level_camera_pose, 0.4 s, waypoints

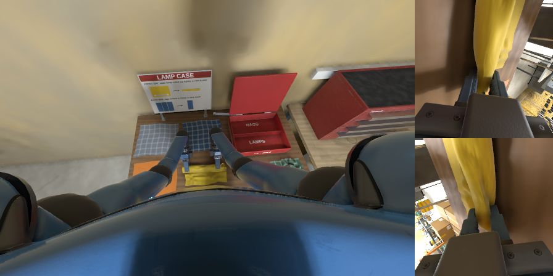R 66 890 252, 7 71 -70, -7 70 71, 24. L -132 890 232, 8 71 -70, 7 -71 -70, 24. Base. Head -6 63. Camera 920, 0 89 46, 100 0 0
R517723313507571430493570571024 L467723308508571430507429430024 B500500500 E500500

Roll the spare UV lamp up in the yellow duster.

R517722313505585447491553584016 L467722308506585448510447416016
